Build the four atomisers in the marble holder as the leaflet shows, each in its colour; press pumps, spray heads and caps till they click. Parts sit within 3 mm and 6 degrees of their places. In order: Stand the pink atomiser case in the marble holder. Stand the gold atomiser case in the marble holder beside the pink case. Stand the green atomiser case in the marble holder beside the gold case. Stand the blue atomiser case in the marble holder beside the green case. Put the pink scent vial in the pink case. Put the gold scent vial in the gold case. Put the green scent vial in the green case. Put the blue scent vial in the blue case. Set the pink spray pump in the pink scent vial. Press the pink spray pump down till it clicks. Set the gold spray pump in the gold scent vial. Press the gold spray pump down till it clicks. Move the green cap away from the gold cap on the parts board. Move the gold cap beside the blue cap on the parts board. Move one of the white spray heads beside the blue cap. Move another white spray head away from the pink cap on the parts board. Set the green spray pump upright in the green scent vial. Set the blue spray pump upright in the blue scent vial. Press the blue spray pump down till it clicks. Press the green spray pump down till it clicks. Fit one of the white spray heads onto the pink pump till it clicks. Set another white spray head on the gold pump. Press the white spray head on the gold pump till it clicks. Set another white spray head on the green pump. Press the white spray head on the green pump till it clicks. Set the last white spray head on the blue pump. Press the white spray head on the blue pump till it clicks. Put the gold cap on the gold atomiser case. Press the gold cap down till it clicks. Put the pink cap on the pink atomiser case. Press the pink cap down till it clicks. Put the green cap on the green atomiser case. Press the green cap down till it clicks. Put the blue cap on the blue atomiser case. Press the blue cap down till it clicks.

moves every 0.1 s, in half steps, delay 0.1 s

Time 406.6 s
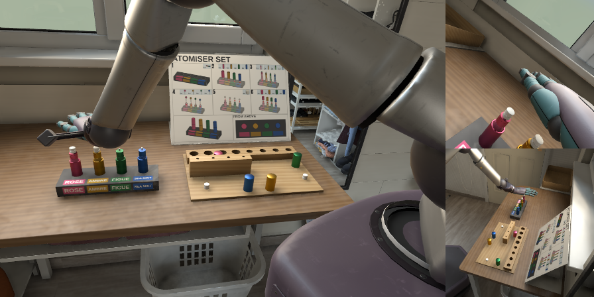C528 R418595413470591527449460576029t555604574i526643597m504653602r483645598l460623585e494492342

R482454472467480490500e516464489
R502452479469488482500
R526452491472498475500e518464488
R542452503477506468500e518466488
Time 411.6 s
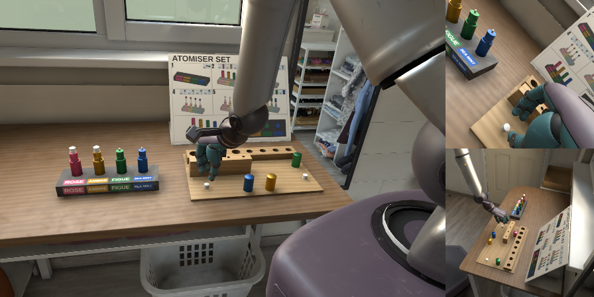C528 R499604409498600505452494587023t515528624i524566626m506566625r490541566l478540559e519471353

hold
R503510499501502503500
R503524499
R503536499
R502538501
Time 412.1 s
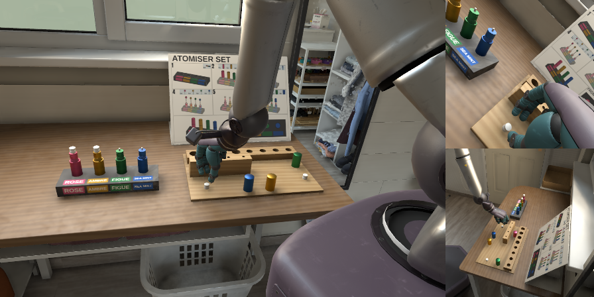C528 R499607409497600506453493588023t515528624i524566626m506566625r490541566l478540559e517475355

R503532499
R503524499e482524507
R503512499
hold
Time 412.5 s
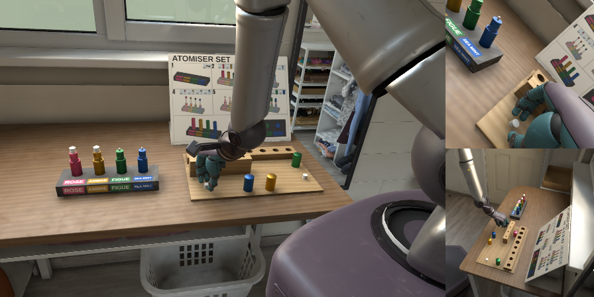C528 R499612409497600506453493588023t515528624i524566626m506566625r490541566l478540559e514479357

hold
hold
Rt500504500i500494500m500495500
hold
Rt500504500i500494500m500495500
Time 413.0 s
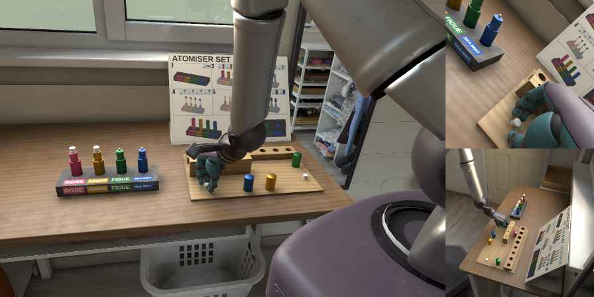C528 R499613409497600506453493588017t515530624i524562626m506562625r490541566l478540559e514479357

Rt500503501i500494500m500495500
Rt500503500i500494500m500495500
Rt500504500i500494500m500495500
Rt500506500i500493500m500495500
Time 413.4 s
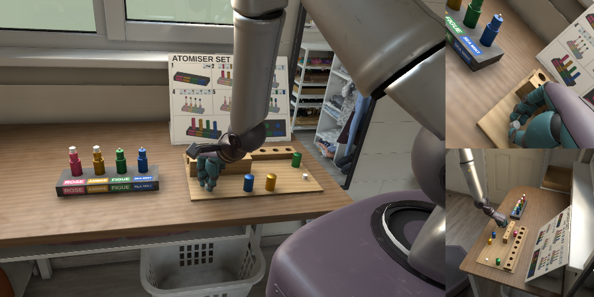C528 R499613409497600506453493588008t515533625i524556626m506557626r490541566l478540559e514479357

Rt500502499i500498499m500499499
Rt501506498i499497498m500498498r500500499l501500499
Rt501510496i499496497m500497497r500500497l501500497
R500488500i499496498
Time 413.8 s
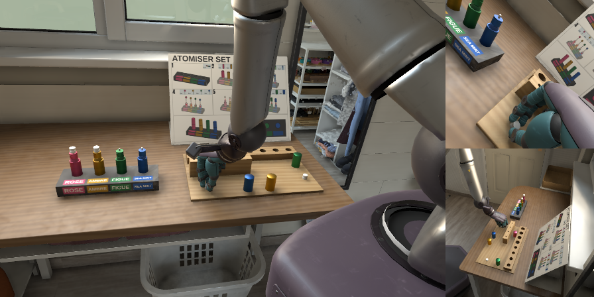C528 R499613409497600506453493588006t515534624i524554625m506556625r490540565l479540558e514479357

R496466500m500496499r500500497
R475442502500498500500t501508498r500500497l500500498
R446426505l500500498
R416422507500498500500r500500497l500500498
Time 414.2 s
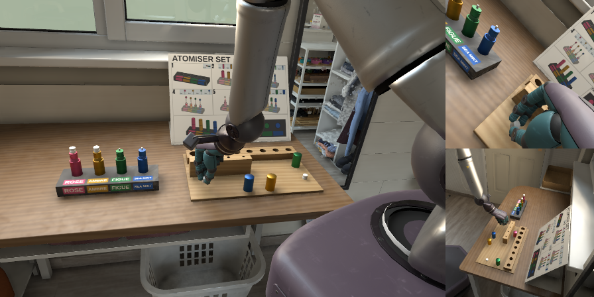C528 R494604409496600506452493587005t515535624i524554625m506556625r490540561l479540555e516473352

R396424509500498500500r500500497l500501498
R387430510500496500500
R381436512500496500500r500501498l500501498
R379442513500496500500
